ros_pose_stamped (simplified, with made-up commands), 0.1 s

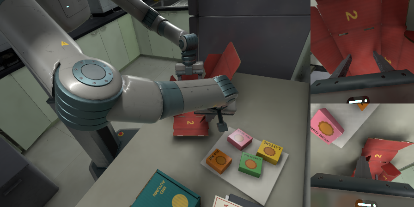R 597 -203 48, -5 46 -89, -100 4 8, 0. L 532 -10 17, -2 -26 -97, 100 -9 0, 80. Base. Camera 524 -706 585, -19 74 -65, 98 10 -18
right_pose: {position: {x: 0.5971, y: -0.2035, z: 0.0476}, orientation: {x: -0.666, y: 0.707, z: 0.188, w: 0.143}}
right_gripper: {position: 0.0000}
left_pose: {position: {x: 0.5321, y: -0.0100, z: 0.0172}, orientation: {x: 0.731, y: 0.670, z: -0.096, w: 0.089}}
left_gripper: {position: 0.0802}
base: {forward: 0.0000, left: 0.0000, turn_left: 0.000}

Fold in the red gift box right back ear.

right_pose: {position: {x: 0.5762, y: -0.1709, z: 0.0631}, orientation: {x: -0.685, y: 0.713, z: 0.103, w: 0.106}}
left_pose: {position: {x: 0.5274, y: -0.0069, z: -0.0006}, orientation: {x: 0.731, y: 0.670, z: -0.095, w: 0.087}}
base: {forward: -0.0002, left: 0.0000, turn_left: 0.000}
